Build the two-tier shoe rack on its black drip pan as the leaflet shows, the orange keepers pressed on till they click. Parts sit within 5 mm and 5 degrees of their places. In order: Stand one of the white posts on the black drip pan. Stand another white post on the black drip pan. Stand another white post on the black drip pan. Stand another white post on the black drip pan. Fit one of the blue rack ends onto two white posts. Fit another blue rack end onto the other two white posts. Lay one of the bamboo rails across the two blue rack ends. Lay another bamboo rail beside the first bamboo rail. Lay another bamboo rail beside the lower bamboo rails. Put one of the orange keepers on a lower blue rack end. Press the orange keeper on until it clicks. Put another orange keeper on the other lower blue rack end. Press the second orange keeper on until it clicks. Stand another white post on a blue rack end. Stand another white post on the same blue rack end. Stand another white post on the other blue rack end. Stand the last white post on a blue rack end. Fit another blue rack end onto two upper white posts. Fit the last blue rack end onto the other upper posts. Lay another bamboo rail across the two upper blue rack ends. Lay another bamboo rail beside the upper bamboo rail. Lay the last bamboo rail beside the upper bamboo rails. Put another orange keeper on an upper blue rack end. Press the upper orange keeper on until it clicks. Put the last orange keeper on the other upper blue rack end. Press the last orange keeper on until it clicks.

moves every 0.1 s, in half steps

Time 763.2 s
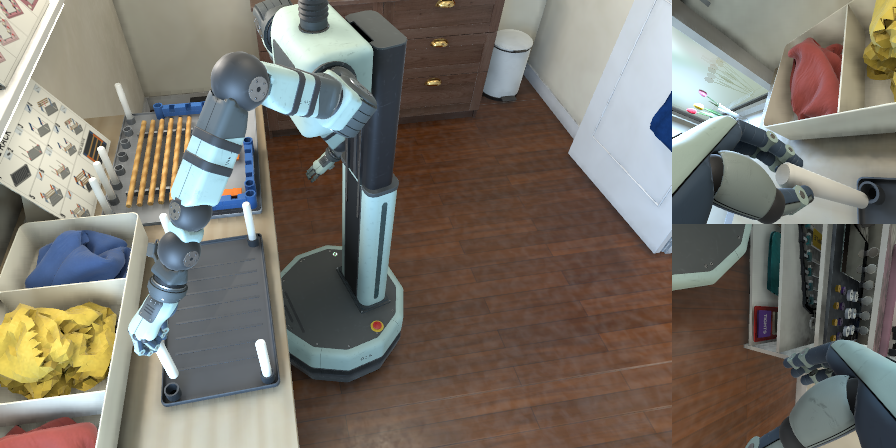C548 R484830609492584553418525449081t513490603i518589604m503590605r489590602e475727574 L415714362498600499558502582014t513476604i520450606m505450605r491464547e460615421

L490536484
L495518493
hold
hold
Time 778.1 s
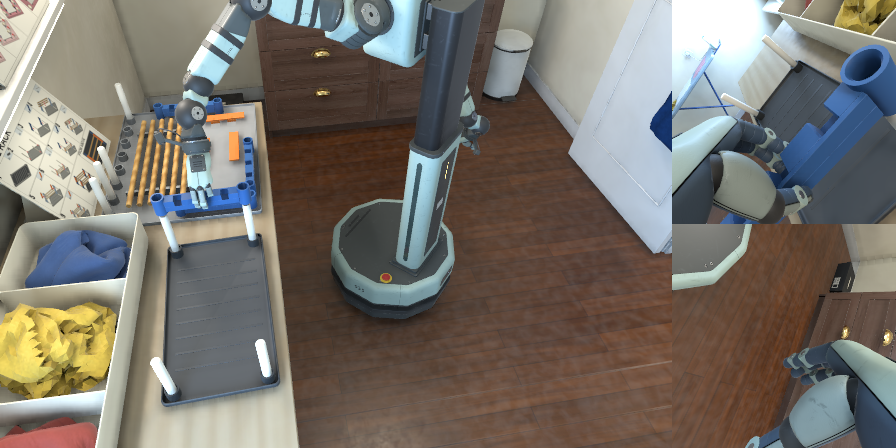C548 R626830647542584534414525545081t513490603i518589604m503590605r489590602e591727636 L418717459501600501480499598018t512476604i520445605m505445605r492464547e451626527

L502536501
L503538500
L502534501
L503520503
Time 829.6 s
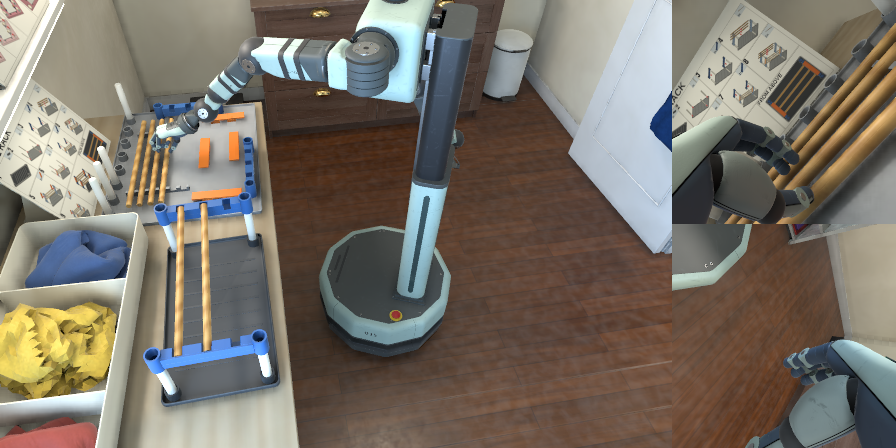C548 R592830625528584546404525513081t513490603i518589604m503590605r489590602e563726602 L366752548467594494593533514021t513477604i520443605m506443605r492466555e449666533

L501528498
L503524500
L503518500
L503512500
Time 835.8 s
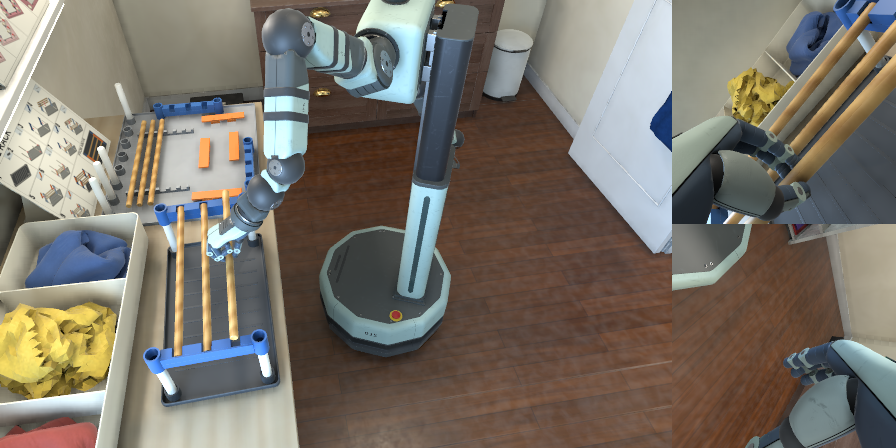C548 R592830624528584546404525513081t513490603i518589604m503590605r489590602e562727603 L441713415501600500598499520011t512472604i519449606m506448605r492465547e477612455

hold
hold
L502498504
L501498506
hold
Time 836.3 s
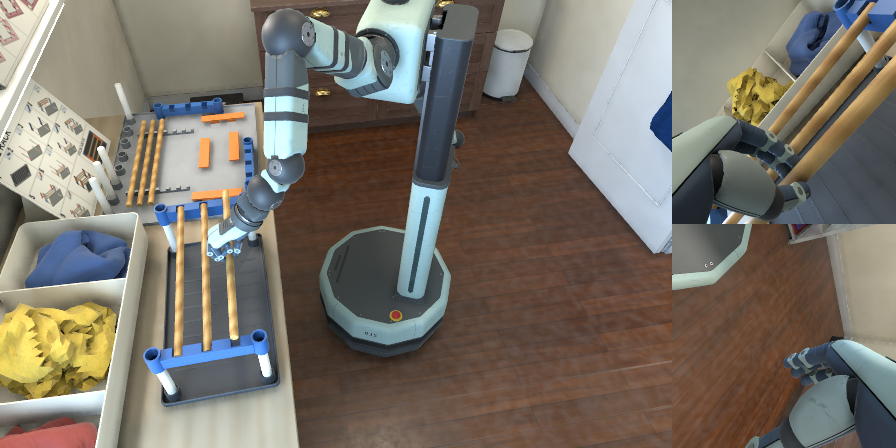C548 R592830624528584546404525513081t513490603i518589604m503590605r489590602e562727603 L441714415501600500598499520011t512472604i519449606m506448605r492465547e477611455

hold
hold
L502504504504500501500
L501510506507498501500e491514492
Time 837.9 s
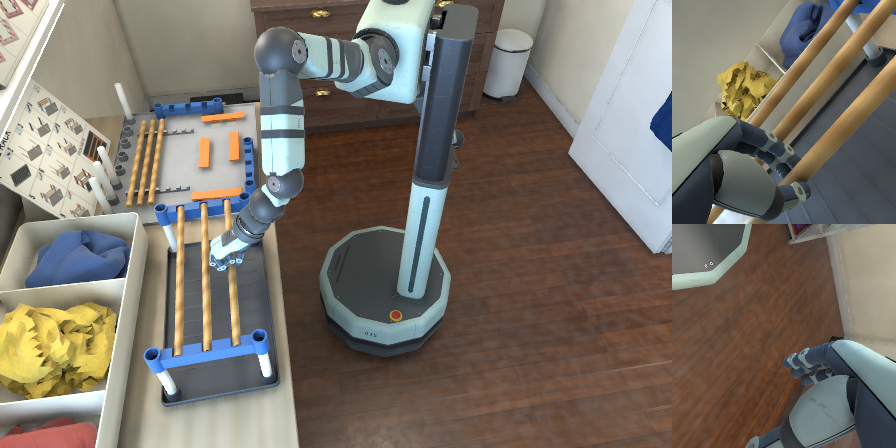C548 R592830624528584546404525513081t513490603i518589604m503590605r489590602e563727603 L441722415501600501598499520011t512472604i519448606m506448605r492465547e474618452

hold
hold
Lt501494498i500503499m500503499
L502496501t500501500i500501500m500501500
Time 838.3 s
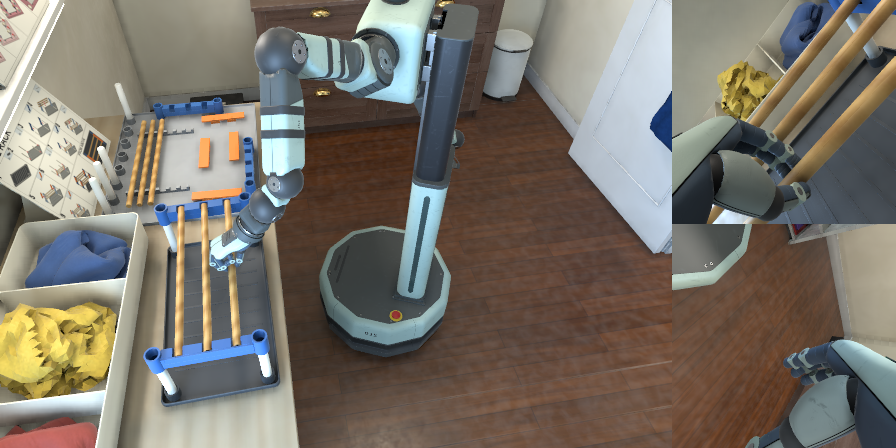C548 R592830624528584546404525513081t513490603i518589604m503590605r489590602e563727603 L441722415501600501598499520012t512473604i520448606m506448605r492465547e474618452

L502494501i500499500m500499500
L500492503
L502480504t500500499i500499500m500499500
L502466504t500501500i500499500m500498500
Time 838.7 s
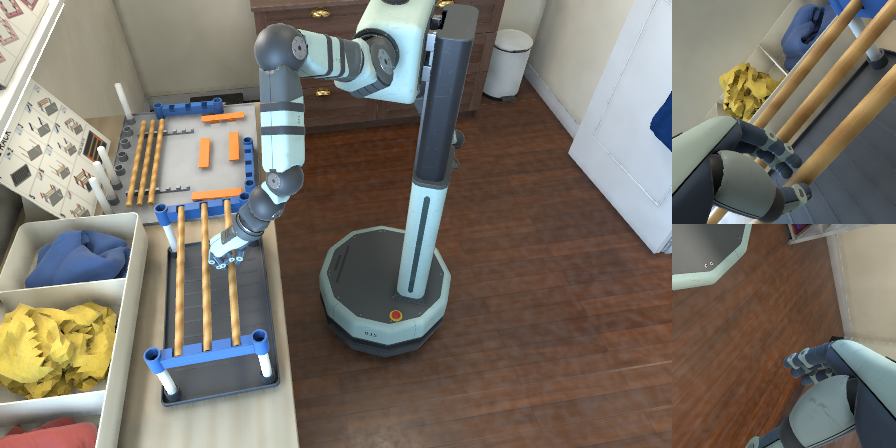C548 R592830624528584546404525513081t513490603i518589604m503590605r489590602e563727603 L441720415501600501598499520014t512474604i520447606m506447606r492465547e474617453

L498464512t500505500i500494500m500495500r500501502
L491470526t500509501i500492500m500492500r500501504
L482480553t500511501i500490500m500490500r500502505
L475490578t500512500i500490499m500490499r500501505
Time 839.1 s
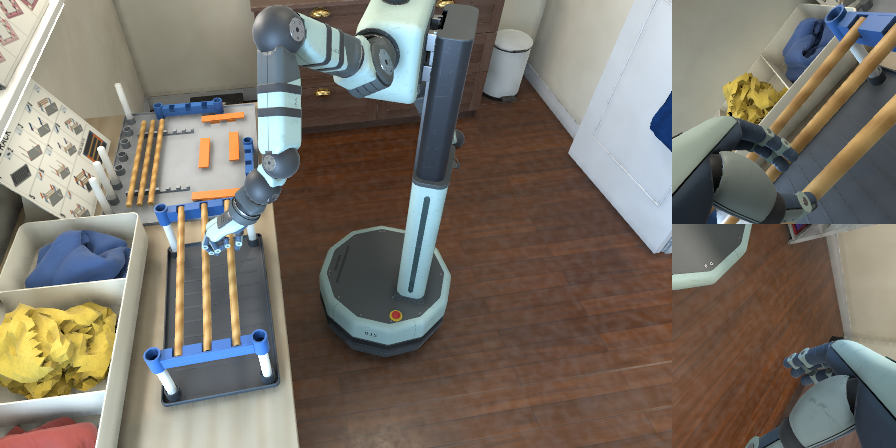C548 R592830624528584546404525513081t513490603i518589604m503590605r489590602e563727603 L439715420501600501598499520030t512482605i520439606m506439606r492466551e473612459

L468494598498502499500i500492500m500492500r500500504
L463492607
L462492612500502500500i500498500
L464494613r500500501
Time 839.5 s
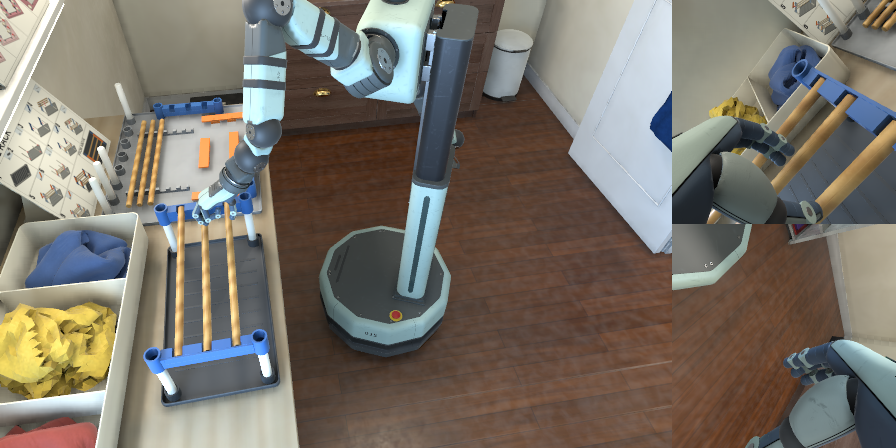C548 R592830625528584546404525513081t513490603i518589604m503590605r489590602e562727603 L431713444501600500598499519046t512490604i520431606m506431606r492466555e467606473

L465494611500502500500
L463496610
L462502612
L463512610500502500500
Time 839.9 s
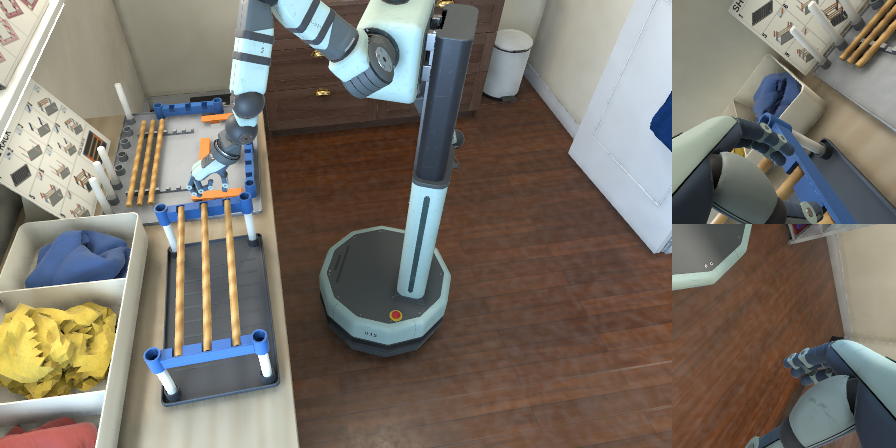C548 R592830624528584546404525513081t513490603i518589604m503590605r489590602e562727603 L423714467501600500598499518046t512490604i520431605m506431606r492466555e463604492

L465524608
L466536604
L467544603
L467544603502502501500
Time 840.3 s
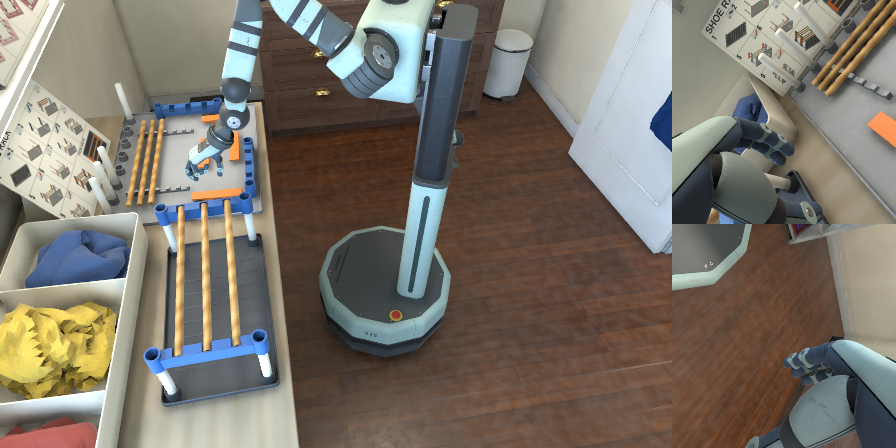C548 R592830625528584546404525513081t513490603i518589604m503590605r489590602e562727603 L416720486502600500598498518046t512490604i520431605m506431606r492466555e458609512

L467544603
L467544600500502500500
L468544601e495540556
L468544601e492534532
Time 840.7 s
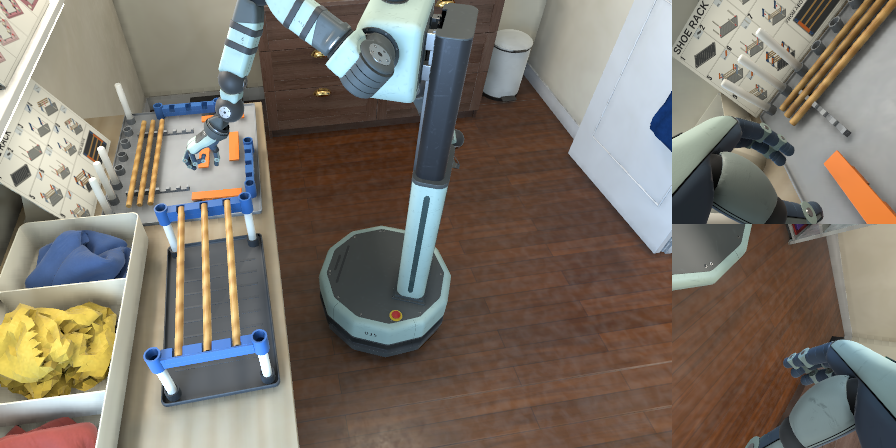C548 R592830625528584546404525513081t513490603i518589604m503590605r489590602e563727603 L408731510502600500599498516046t512490604i520431605m506431606r492466555e456618528

L467544600e488536521
L468544598500502500500e484542516
L468544601e481548510
L467544600e483554514
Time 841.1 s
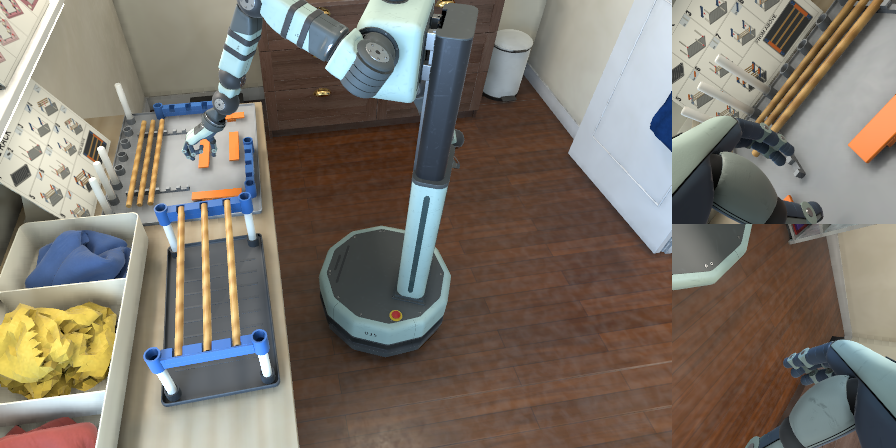C548 R592830625528584546404525513081t513490603i518589604m503590605r489590602e563726602 L401741530502600500599498515046t512490604i520431605m506431606r492466555e453626531

L468542595e484560516
L471538588e488562518
L479530569e493552518
L487520547502502501500e495538512
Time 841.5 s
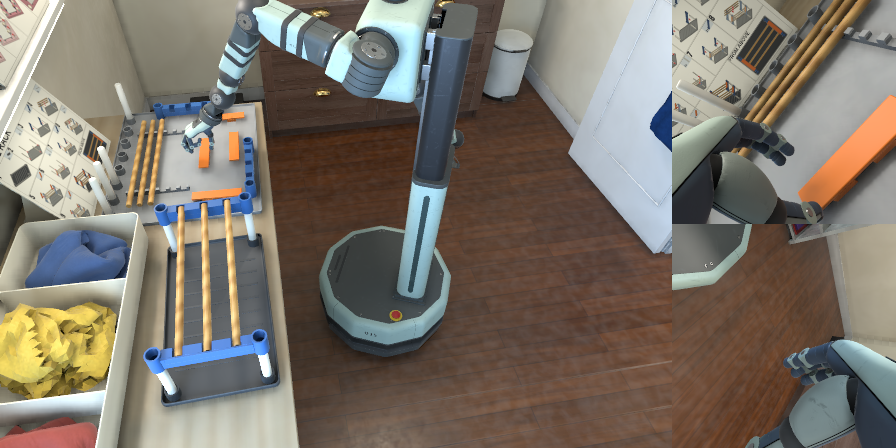C548 R592830625528584546404525513081t513490603i518589604m503590605r489590602e563726602 L395748547502600500599498515046t512490604i520431605m506431606r492466555e451638535

L494510523e497520503
Le497510500
hold
hold
hold
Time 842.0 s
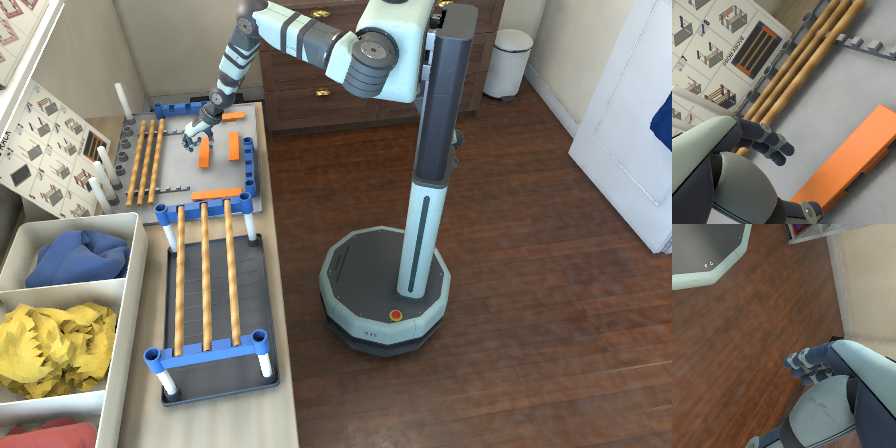C548 R592830625528584546404525513081t513490603i518589604m503590605r489590602e563726602 L394749549502600500599498515046t512490604i520431605m506431606r492466555e451641535

hold
L501498496
hold
L501498496
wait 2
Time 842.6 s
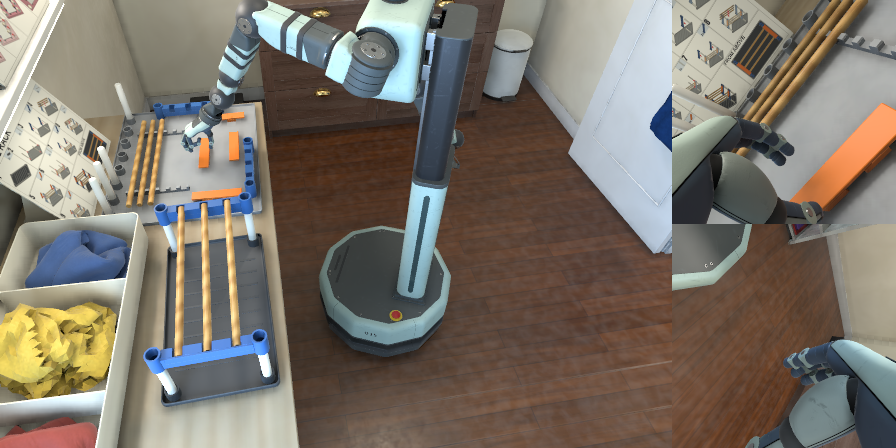C548 R592830625528584546404525513081t513490603i518589604m503590605r489590602e563726602 L394749548502600500599498514046t512490604i520431605m506431606r492466555e450641535

hold
L503514500499500502500t500496500i500503500m500504500
L503528500t500494500i500505500m500506500
L504542501i500505500
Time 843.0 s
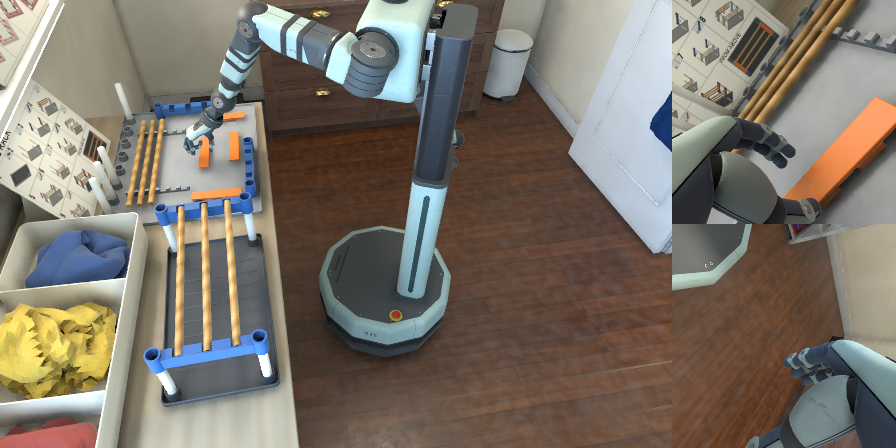C548 R592830625528584546404525513081t513490603i518589604m503590605r489590602e563726602 L394752549501600499599499514041t512487604i520434605m506434606r492466555e450643535

L501544498t500496500i500505500m500506500
L501540498t500496500i500505500m500506500
L501526498i500505500m500506500
L501512498t500496500i500505500m500506500
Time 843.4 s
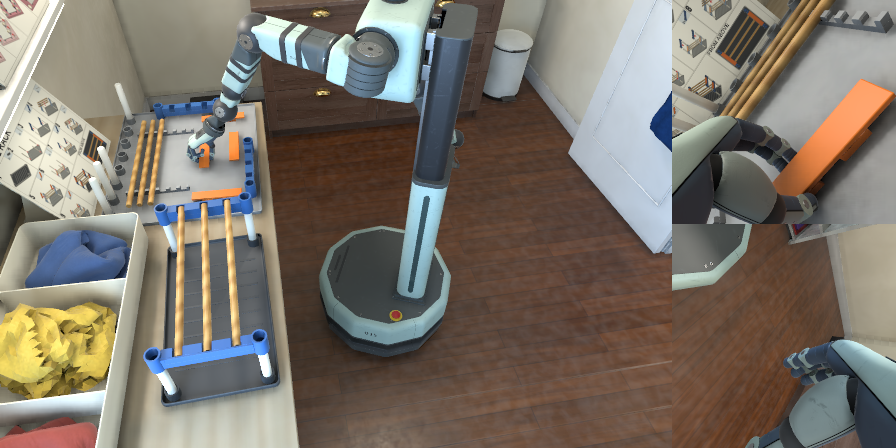C548 R592830625528584546404525513081t513490603i518589604m503590605r489590602e563726602 L394760549501600499599499514030t512483604i520440605m506441606r492466555e450651536

Lt500501500i500506500m500501500
Lt500499500i500501500m500502499
Lt501488497i499505498m499506497r500500499
Lt502477494i499509497m499511496r500500497
Lt503471491i499513496m499514495
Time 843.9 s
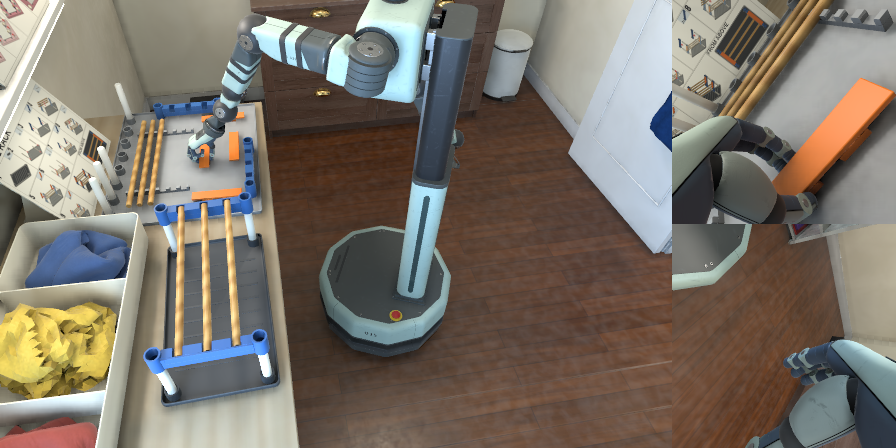C548 R592830625528584546404525513081t513490603i518589604m503590605r489590602e563726602 L394761549501600499599499514026t512482604i520443605m505443605r492466554e450651536

Lr500500498
Li498514496m499515494r500500498
L501496498t503473490r500500498
L503476497500498500500r500500498
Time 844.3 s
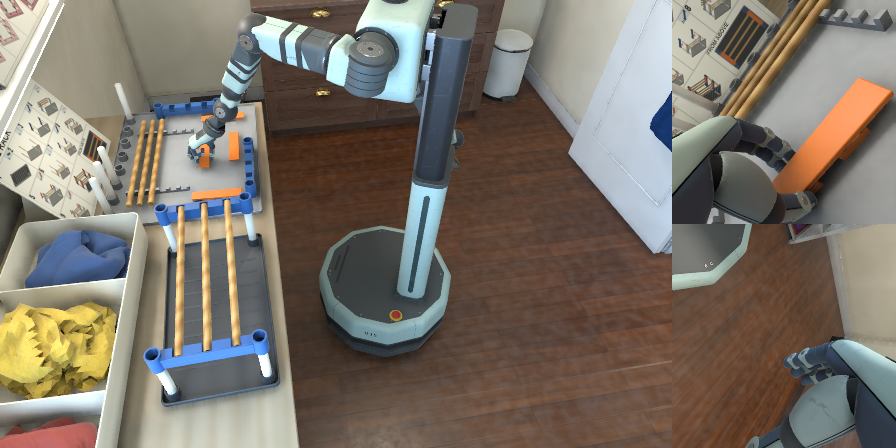C548 R592830625528584546404525513081t513490603i518589604m503590605r489590602e563726602 L394760549501600499599499514025t513481604i520443605m505443605r492466551e450651536

L504454493500496500500
L508442478500490500500r500500498
L515442460500480500500
L519450443500470500500
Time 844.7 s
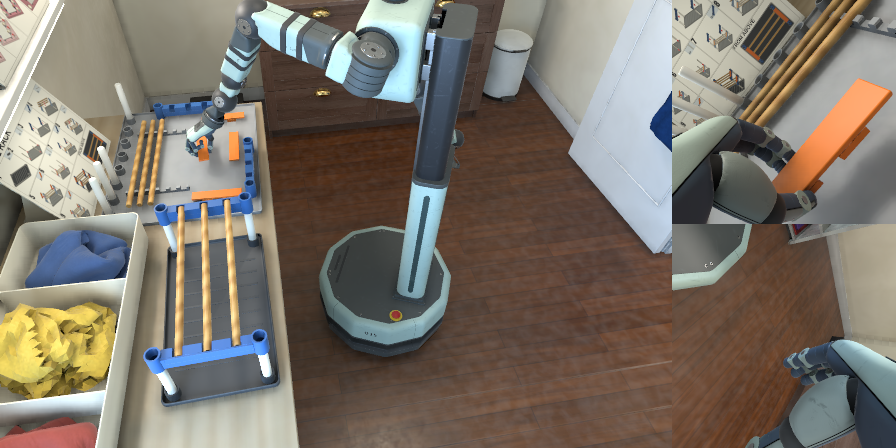C548 R592830625528584546404525513081t513490603i518589604m503590605r489590602e563726602 L396750545501600499598499522025t513481604i519443605m505443605r492466549e450641534

L522458433500464500500t502473491r500499498
L524464427500462500500
L523464428500462500500
L525464430500464500500
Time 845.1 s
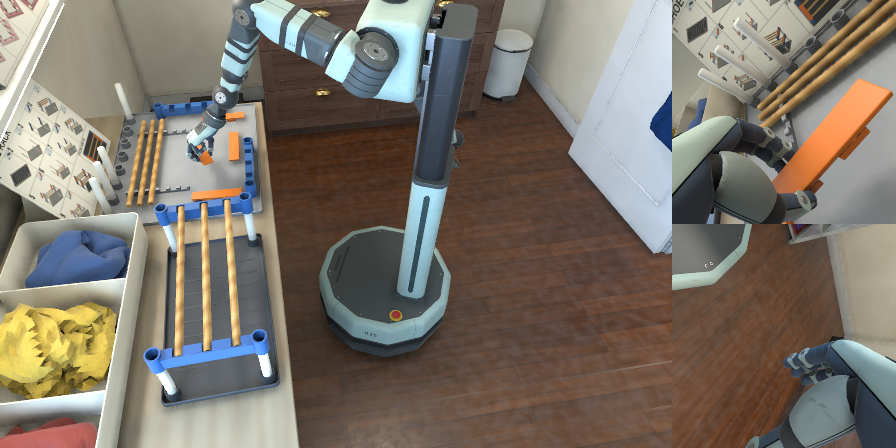C548 R592830625528584546404525513081t513490603i518589604m503590605r489590602e563726602 L401741529501600500587499549025t513481604i519443605m505444605r492465547e450632529

L526464428498464499500t501473490r499499499
L524464427497462500500
L524464427499462502500
L525464430500462500500
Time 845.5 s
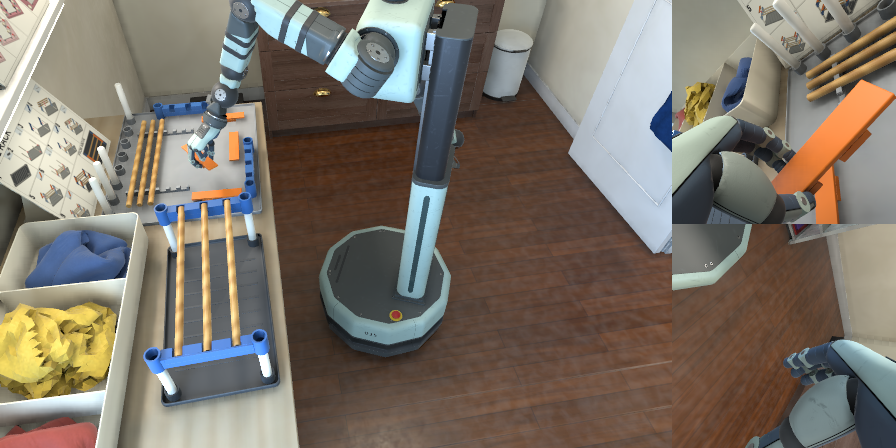C548 R592830625528584546404525513081t513490603i518589604m503590605r489590602e563726602 L405735516501600499573500568025t512481604i519443605m505443605r491464546e451625523

L526464428500462500500
L524464427500462500500
L524464427500462500500
L525464430500462500500
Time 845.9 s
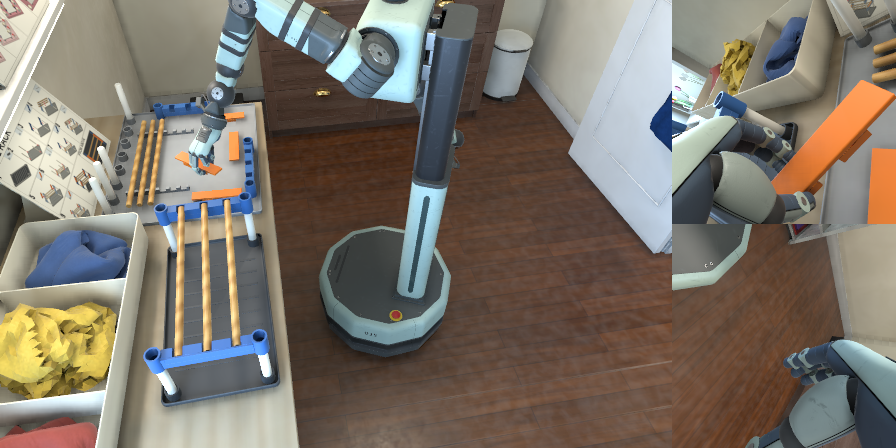C548 R592830625528584546404525513081t513490603i518589604m503590605r489590602e563726602 L411727499501600500549500587025t512481604i519443605m505443605r491464546e452619515

L525464430498462499500
L525466430500464500500
L525464430500464500500
L526464428500462500500
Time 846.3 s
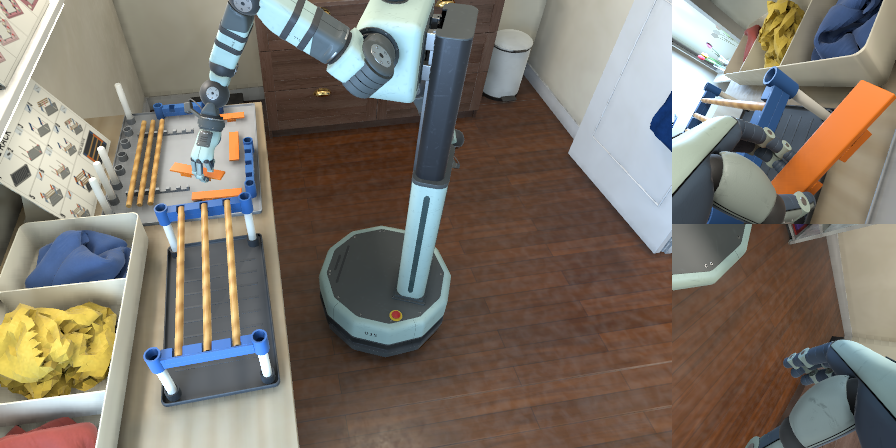C548 R592830625528584546404525513081t513490603i518589604m503590605r489590602e563726602 L416720485501600500524500597025t512481604i519443605m505443605r491464546e454613506

L526464428498462499500
L526466428498462499500
L525468430499462502500
L525478432499464502500
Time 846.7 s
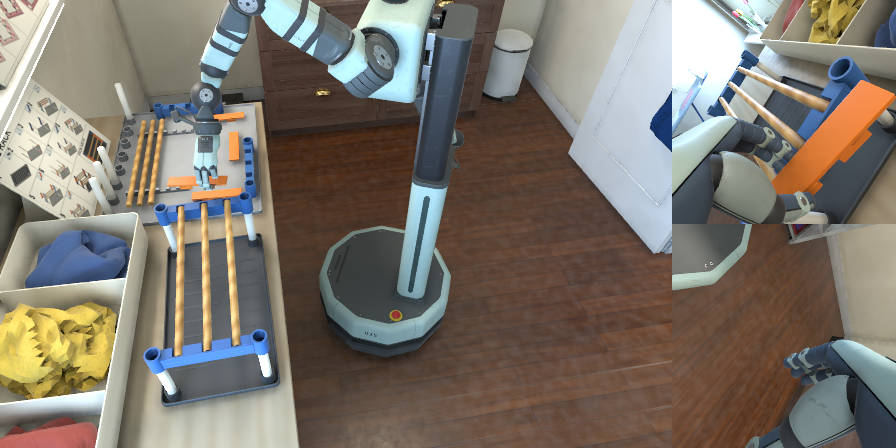C548 R592830625528584546404525513081t513490603i518589604m503590605r489590602e563726602 L421713470501600499497501600025t512481604i519443605m505443605r491464546e457610497

L525490438500468500500
L522498451500476500500
L517502467500482500500
L511502483
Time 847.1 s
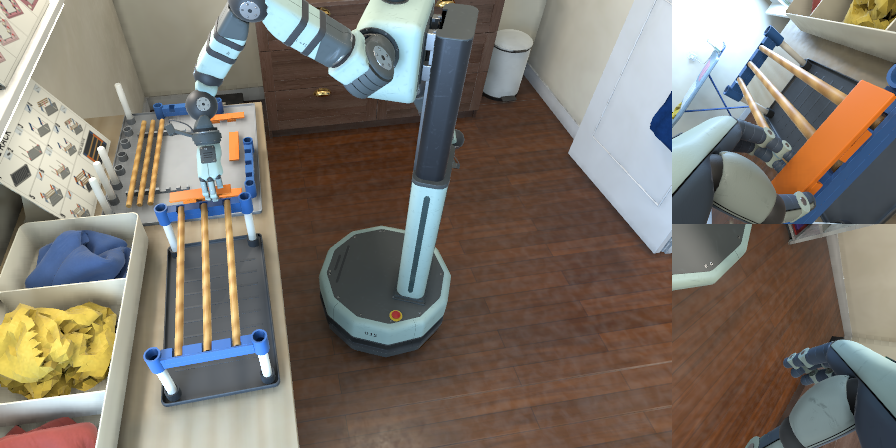C548 R592830624528584546404525513081t513490603i518589604m503590605r489590602e563727602 L424713461502600500480501598025t512481604i519443605m505443605r491464546e457610491

hold
hold
hold
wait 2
L503498503
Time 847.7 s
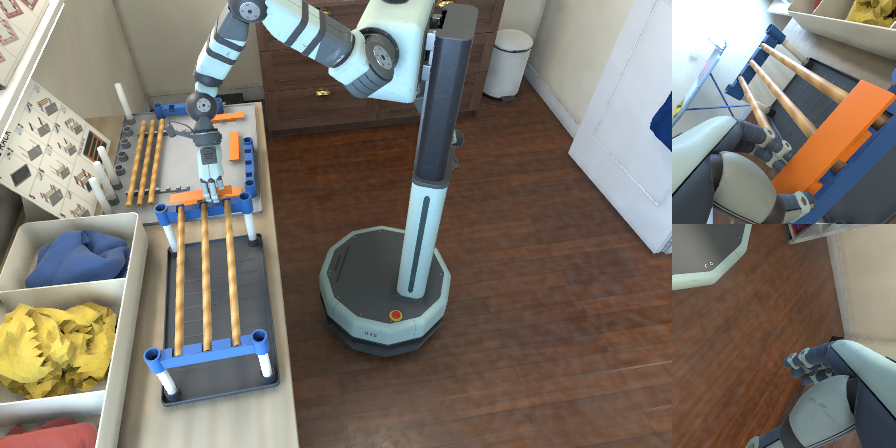C548 R592830625528584546404525513081t513490603i518589604m503590605r489590602e563727602 L425713461502600500480501598025t512481604i519443605m505443605r491464546e457610490

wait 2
L502498501
hold
L502500501
L503506500497500500500m500514495
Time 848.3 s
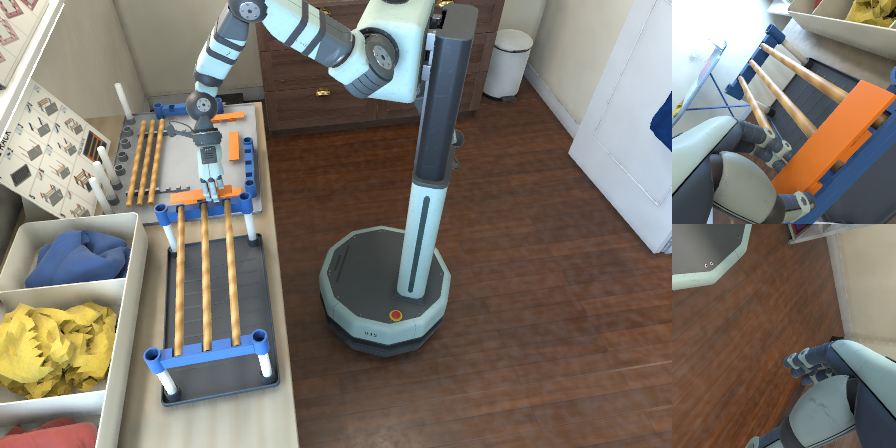C548 R592830624528584546404525513081t513490603i518589604m503590605r489590602e563727602 L425713461502600500480501598025t512481604i519443605m505443605r491464546e457610491

L501512498494498501500
L500514497
L501512498497500500500
L503512500
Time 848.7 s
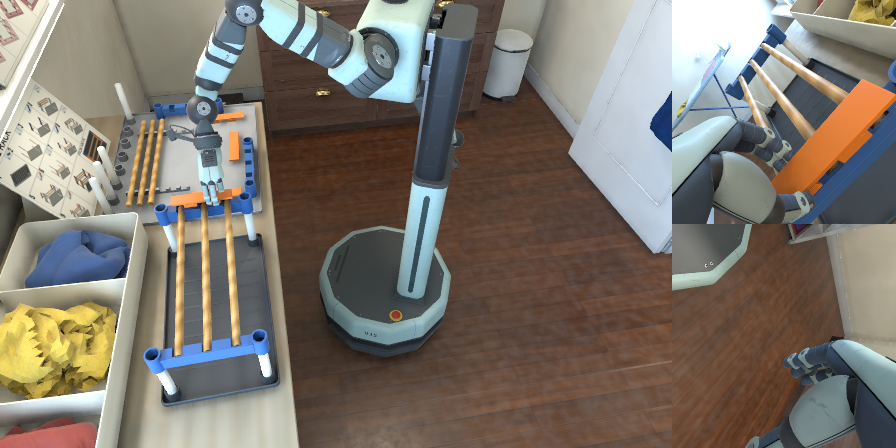C548 R592830625528584546404525513081t513490603i518589604m503590605r489590602e563727602 L424716461502600497480504598025t511481604i519443605m505443606r491464546e455613492

L503516500
L503516500
L503514500
L503508500
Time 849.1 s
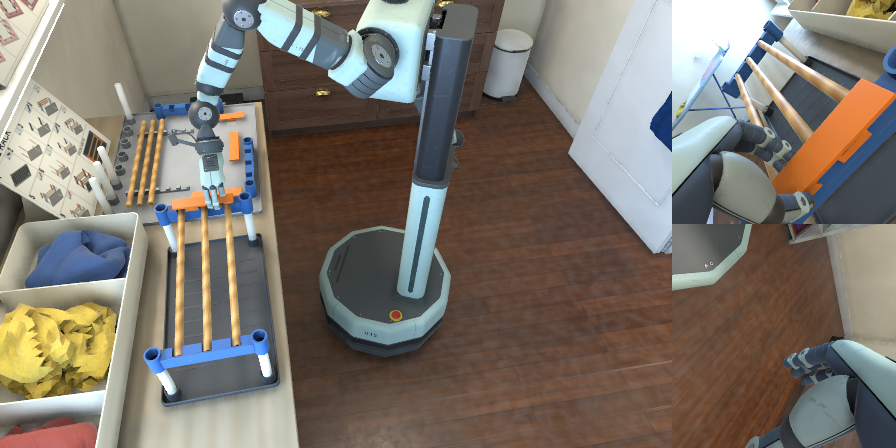C548 R592830624528584546404525513081t513490603i518589604m503590605r489590602e563726602 L425720461502600497480504598025t511481604i519443605m505443606r491464546e453615492

hold
hold
hold
Lt502486497i499507498m500508497
L502496501t501500500i500501500m500501500
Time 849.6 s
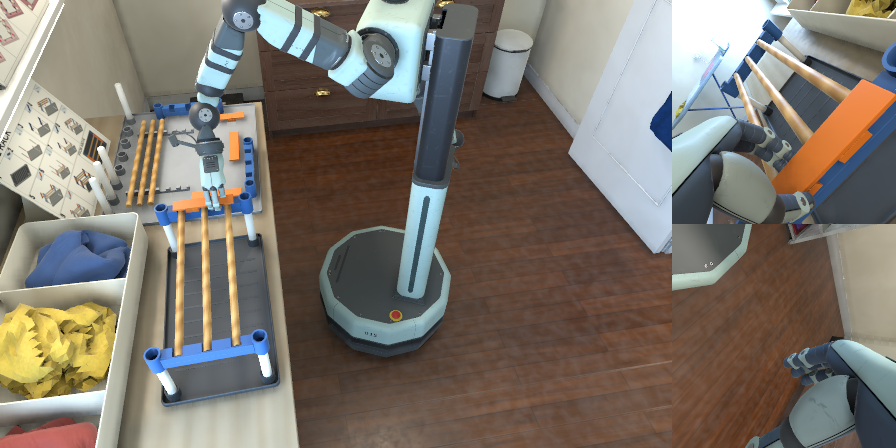C548 R592830624528584546404525513081t513490603i518589604m503590605r489590602e563726602 L425720461502600497480504598026t511481604i519443605m505443606r491464546e453615492

L502494501t500501500i500499500m500499500
L502492501
L503490500t499499500i500499500m500499500
L503488500t499500500i500499500m500499500
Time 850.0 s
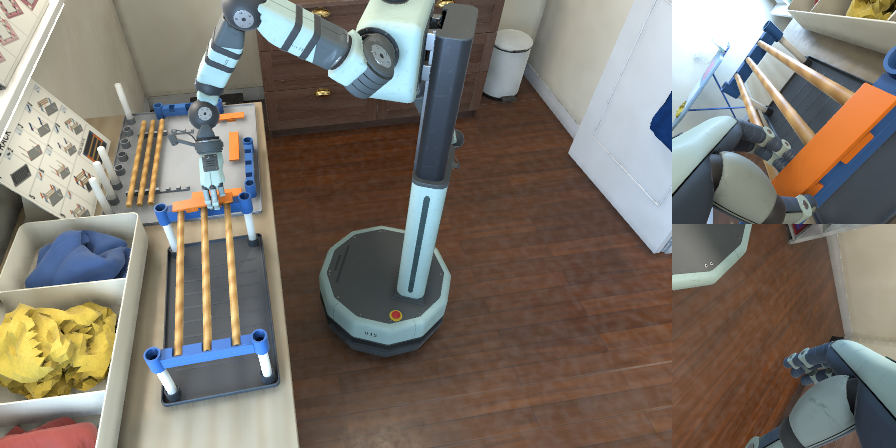C548 R592830625528584546404525513081t513490603i518589604m503590605r489590602e563727602 L424719461502600497480504598030t511483604i520441605m505441606r491464546e454615492

L503480500t500504500i500495500m500495500
L501474498t501507500i500492500m500492500r500501504
L488478498502500501500t501505500i500494500m500494499r501502505
L477490496504500501500t501501500r501502506
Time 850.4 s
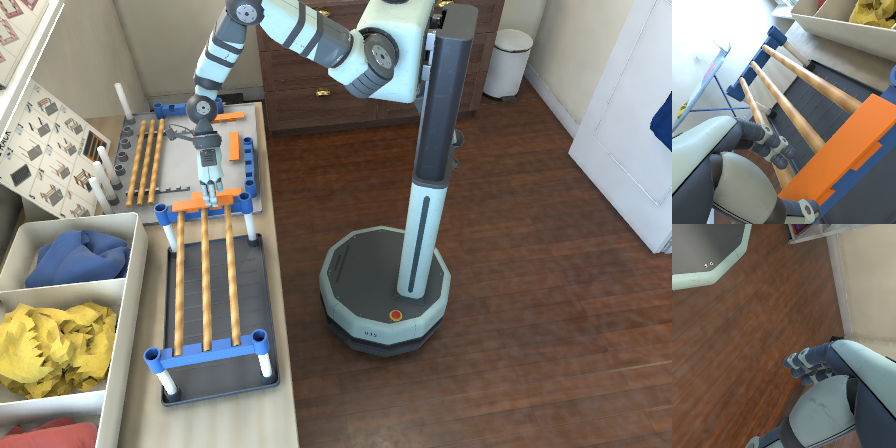C548 R592830625528584546404525513081t513490603i518589604m503590605r489590602e563726602 L423715460501600497480503598042t512489604i520434606m505434606r491465550e455612492

L470498496506500502500r500501505
L473502495506500502500
L484502497r500500502
hold
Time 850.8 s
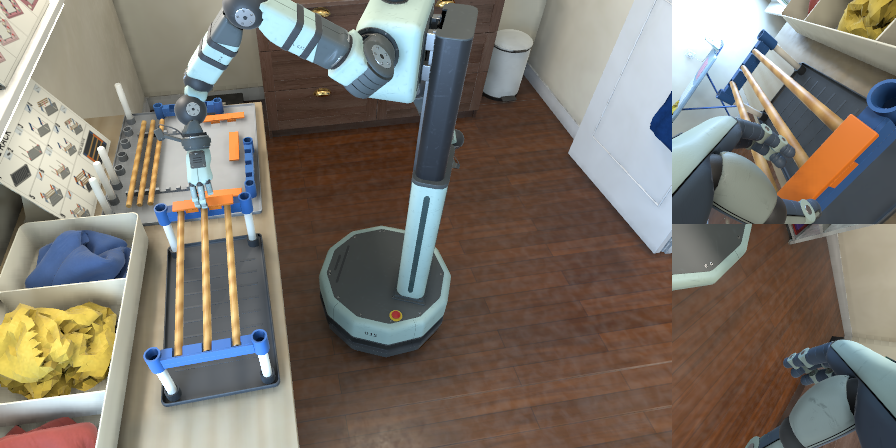C548 R592830624528584546404525513081t513490603i518589604m503590605r489590602e563727602 L418715460500600500480500598042t512488604i520434605m505434605r491466554e454614491

hold
hold
Lt501498500i500502500m500501500
Lt501495500i500505500m500505500
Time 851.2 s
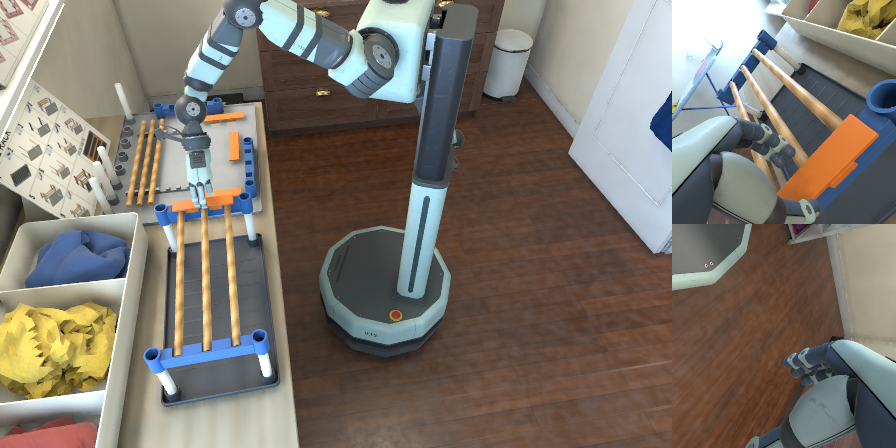C548 R592830624528584546404525513081t513490603i518589604m503590605r489590602e563726602 L418715460500600500480500598041t512488604i520434605m505434605r492467555e454614491

Lt500491500i500509500m500508500
Lt500489500i500510500m500510500
Lt500489500i500511500m500511500
Lt500490500i500506500m500510500
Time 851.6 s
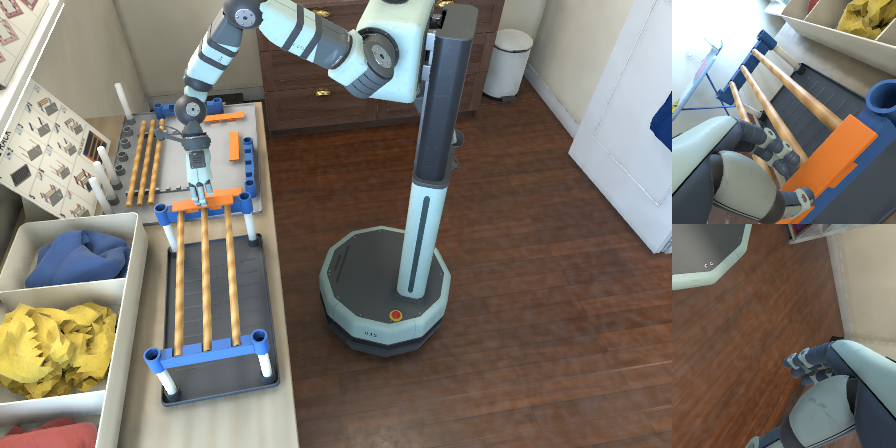C548 R592830624528584546404525513081t513490603i518589604m503590605r489590602e563727602 L418715460500600500480500598022t513478604i520444606m505443605r492467555e454614491

Lt500497500i500506500m500505500
Lt500497500m500503500
Lt500497499i500503499m500502499
Lt501490497i499506498m500505498r500499499
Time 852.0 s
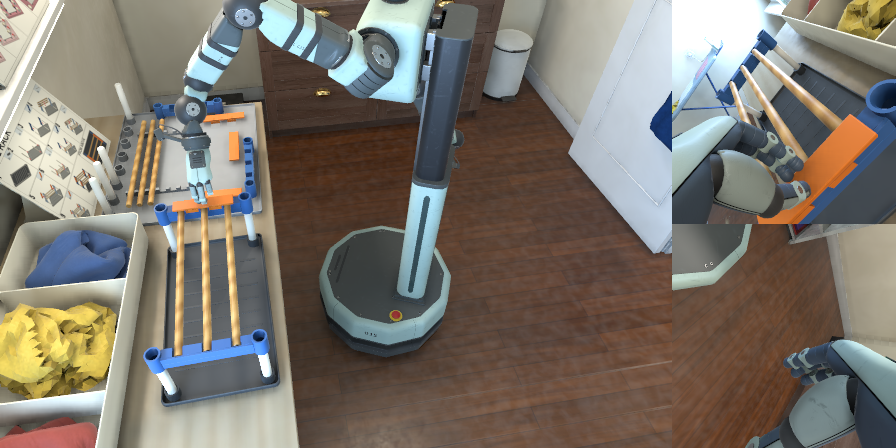C548 R592830624528584546404525513081t513490603i518589604m503590605r489590602e563727602 L418715460500600500480500598007t513471604i520451605m505451605r492467555e454614491

Lt500501500i500501500m501500500r500500501
L503500500t500496498i500502499m500502499r500500499
Lt499503501i501497500m500498501r500500501
L502500501
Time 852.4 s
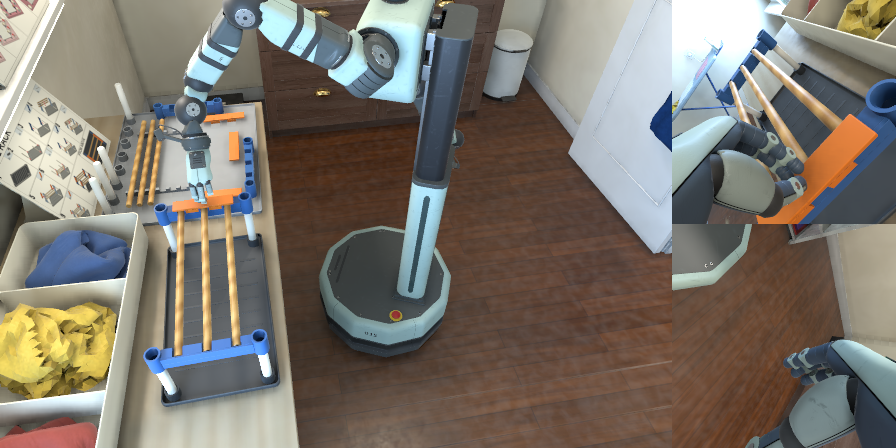C548 R592830625528584546404525513081t513490603i518589604m503590605r489590602e563727602 L418715460500600500480500598001t513467603i520454604m505453604r492466555e454614491

L502500501t500503502i500498501
hold
L503500500
hold
L503500500
L502502501
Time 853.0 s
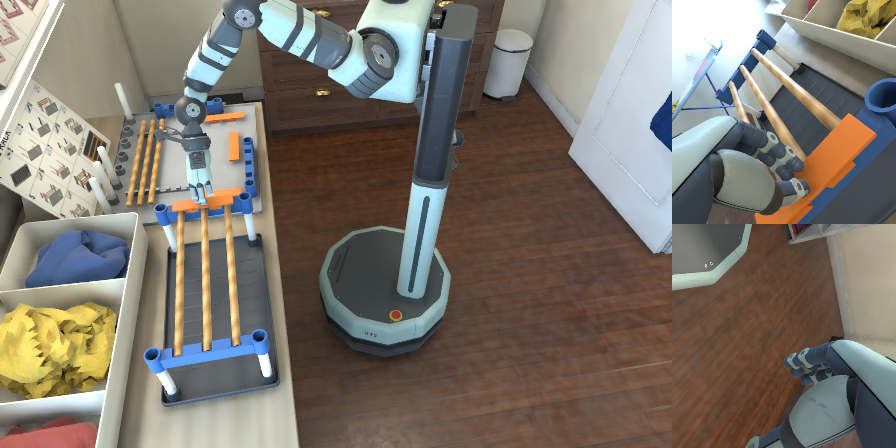C548 R592830624528584546404525513081t513490603i518589604m503590605r489590602e563726602 L418716460500600500480500598006t513470605i520452605m505451605r492466556e454614491

hold
L503504503
L503508500
L503512500
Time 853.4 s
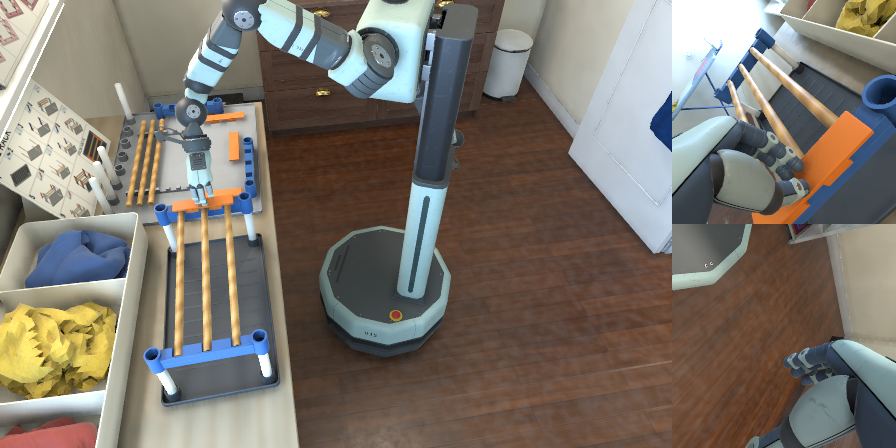C548 R592830625528584546404525513081t513490603i518589604m503590605r489590602e563726602 L418717460500600500480500598006t513470605i520452605m505451605r492466556e453615491

L503514500
L503520500
L501524498
L500530500i501499500
